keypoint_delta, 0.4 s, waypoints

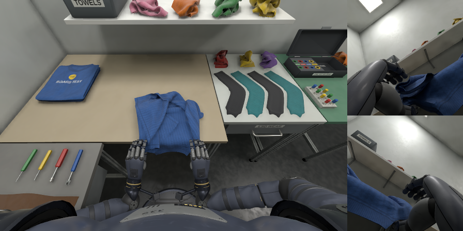R 85 594 242, -12 24 96, -2 -97 24, 60, tips 15 9 124, 21 84 125, 4 85 125, -13 85 122, -28 87 109. L -134 594 241, 12 24 96, -3 97 -24, 61, tips 15 -9 124, 21 -85 125, 4 -84 126, -13 -85 122, -28 -87 109. Base. Head 0 54. Camera 597, 0 81 58, 100 0 0

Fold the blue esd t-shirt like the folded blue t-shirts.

R508491449500505498499497501t500500500i500500500m500500500r500500500l500500500 L493498451500495502500504499t500500500i500500500m500499500r500500500l500500500 B500500500
